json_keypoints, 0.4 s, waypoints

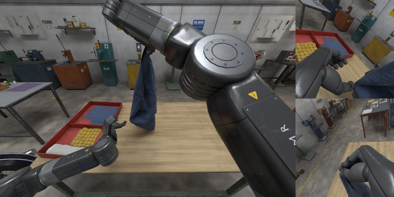R 635 -3 1451, 82 9 -57, 6 -100 -7, 0, tips 13 47 123, 22 51 126, 3 50 127, -13 47 122, -28 49 109. L 487 153 1092, 81 -42 -41, -46 -89 1, 47, tips 15 -16 124, 21 -78 125, 4 -77 125, -12 -78 122, -28 -80 109. Base. Camera 83 1 1497, 84 -1 -54, -1 -100 0
{"right": {"points": [537.5, -13.3, 1519.5, 634.7, 7.1, 1451.4, 635.8, -12.8, 1450.0], "thumb": [13.2, 47.3, 122.9], "index": [22.3, 50.7, 125.8], "middle": [2.8, 50.0, 126.8], "ring": [-12.9, 47.2, 121.7], "little": [-27.6, 49.0, 109.4]}, "left": {"points": [389.3, 203.5, 1140.4, 471.5, 123.4, 1091.9, 502.0, 182.9, 1091.4], "thumb": [15.0, -15.6, 124.0], "index": [21.0, -77.6, 125.4], "middle": [4.3, -77.3, 125.3], "ring": [-12.3, -78.2, 121.6], "little": [-27.7, -80.1, 109.1]}, "base": [0.0, 0.0, 0.000]}

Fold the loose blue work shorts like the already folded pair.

{"right": {"points": [536.2, -12.5, 1519.3, 633.5, 7.9, 1451.4, 634.6, -12.0, 1449.9], "thumb": [20.9, 84.0, 99.8], "index": [18.2, 25.2, 112.9], "middle": [5.2, 35.5, 118.2], "ring": [-12.8, 48.0, 121.7], "little": [-27.6, 48.9, 109.4]}, "left": {"points": [389.1, 203.9, 1140.4, 471.2, 123.8, 1091.9, 501.8, 183.3, 1091.4], "thumb": [15.3, -15.9, 124.5], "index": [21.0, -77.3, 125.5], "middle": [4.3, -76.7, 124.8], "ring": [-12.3, -78.5, 121.6], "little": [-27.6, -80.8, 109.2]}, "base": [-0.1, 0.1, 0.000]}
